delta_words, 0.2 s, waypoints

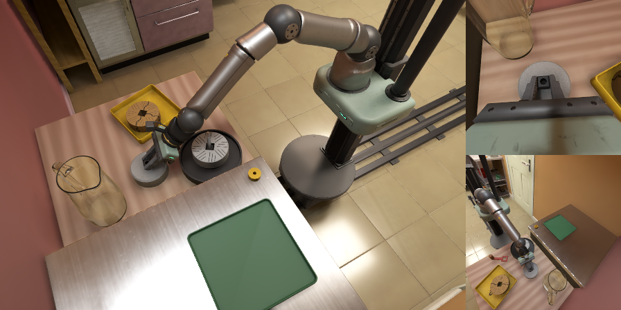R -278 884 537, -69 69 -24, -33 0 94, 25. Base. Camera 944, 0 84 54, 100 0 0

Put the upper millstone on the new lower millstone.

R right 0 close 25 B500500500
